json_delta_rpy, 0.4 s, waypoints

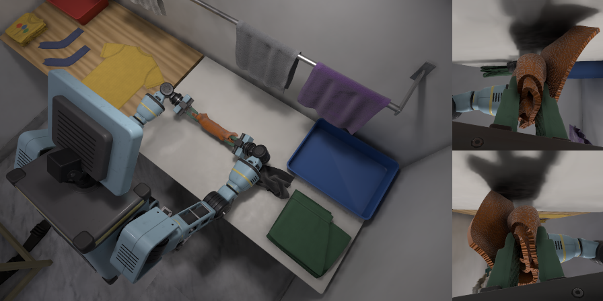R 587 -142 74, -1 92 -40, -97 -11 -23, 18. L 589 59 75, -1 -91 -41, 97 -11 24, 16. Base. Camera 213 -483 1267, 25 25 -94, 61 -79 -5

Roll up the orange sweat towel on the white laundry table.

{"right": {"position": {"x": -16.7, "y": -3.3, "z": 23.9}, "rotation": {"roll": 3.9, "pitch": 24.7, "yaw": -7.3}, "grip": 0.12}, "left": {"position": {"x": -16.1, "y": 2.0, "z": 23.5}, "rotation": {"roll": -3.8, "pitch": 25.0, "yaw": 8.3}, "grip": 0.11}, "base": {"forward": -0.2, "left": -0.3, "turn_left": 0.0}}
